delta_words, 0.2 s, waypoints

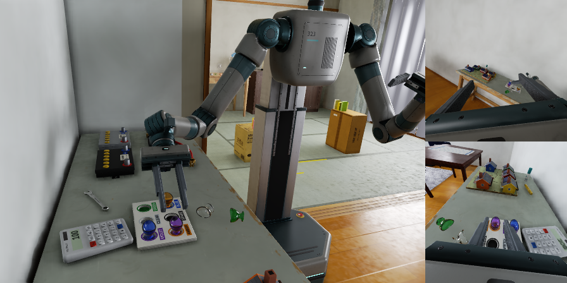R -79 375 613, 26 55 -79, -95 0 -32, 42. L 584 115 819, -76 7 -65, -61 -42 67, 128. Camera 443, 1 32 95, 100 -4 0

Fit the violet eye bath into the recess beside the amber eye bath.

R right 4 down 26 near 12 tipaway 0 L down 1 near 1 tipaway 0
